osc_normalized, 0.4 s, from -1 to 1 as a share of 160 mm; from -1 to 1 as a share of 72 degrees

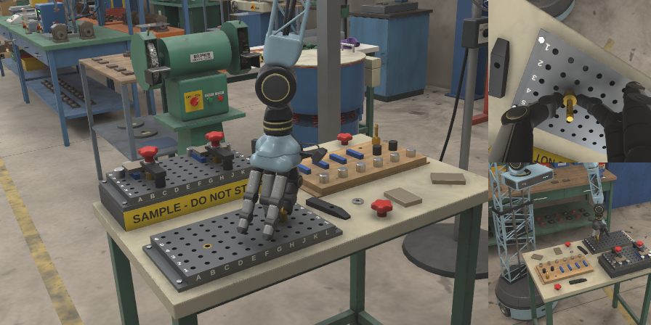R 609 298 52, 0 0 -100, -7 100 0, 19, tips 0 -22 175, 30 103 173, 0 20 177, -30 103 173. Camera -29 1169 570, 60 -72 -35, -78 -63 -6

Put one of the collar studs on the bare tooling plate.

[0.000, 0.002, -0.001, -0.001, 0.003, -0.645, 0.94, 0.000, 0.000, 0.000, 0.000, 0.000, 0.000, 0.000, 0.000, 0.000, 0.000, 0.000, 0.000]
